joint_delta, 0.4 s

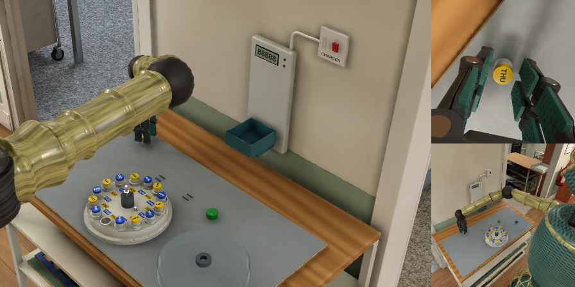R joints 89 2 61 61 -76 -64 -52, 863 127 51, 0 0 -100, -95 -31 0, 34. Torso joints 707. Base. Camera -396 -1066 1243, 66 48 -58, 60 -80 2

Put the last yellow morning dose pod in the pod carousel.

R498498498496501502500482 B500500500
